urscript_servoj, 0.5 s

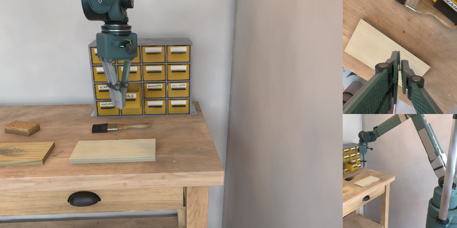R joints 6 34 121 1 93 -40, 913 -89 161, -6 2 -100, 55 -83 -5, 4. Torso joints 186. Camera -25 -220 480, 93 -3 -37, -4 -100 -1
servoj([0.1076, 0.5993, 2.1072, 0.0188, 1.6292, -0.6963])
rq_move(248)
set_torso([0.186])

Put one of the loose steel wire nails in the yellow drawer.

servoj([0.0994, 0.6542, 2.0392, 0.0099, 1.6310, -1.0301])
rq_move(255)
